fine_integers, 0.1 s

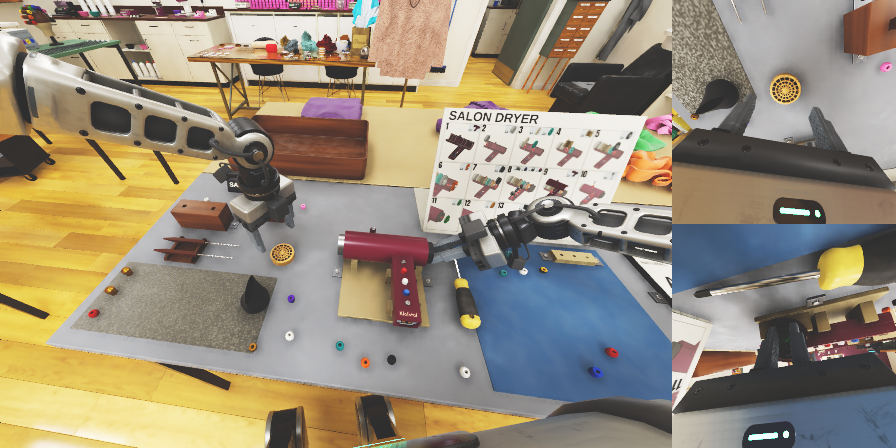R 382 -270 40, 20 73 -66, -96 27 0, 16. L 450 77 85, 0 0 -100, 72 -70 0, 75. Base. Head -8 47. Camera 119 -11 457, 68 -9 -73, -13 -99 0
38237,-26965,4035,-14413,18991,6573,1631,45002,7680,8531,28952,12194,64,7484,0,0,0,-1350,8207

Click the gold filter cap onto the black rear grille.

38029,-27744,4134,-14409,18990,6569,1631,45002,7683,8532,28952,12194,65,7484,-1,-7,4,-1359,8207
